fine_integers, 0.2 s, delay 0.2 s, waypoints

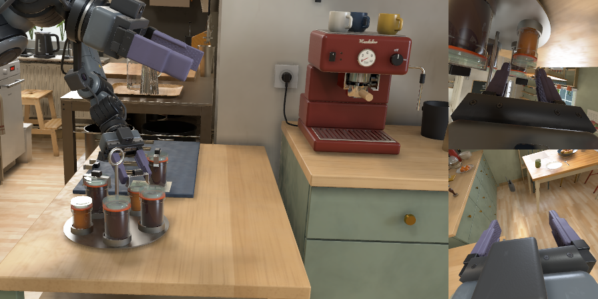R 526 -291 1227, 93 -9 -36, -10 -100 1, 94. L 382 198 899, 46 -68 -57, 83 56 -1, 51. Base. Camera 563 -953 1302, 2 96 -28, 100 -1 4
52618,-29098,122665,25394,-1198,17422,9400,38186,19830,89853,10426,19792,-5559,5101,0,0,0

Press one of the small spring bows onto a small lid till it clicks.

52610,-29087,122739,25524,-1213,17246,9400,38186,19830,88653,10471,19818,-5549,4103,9,6,0
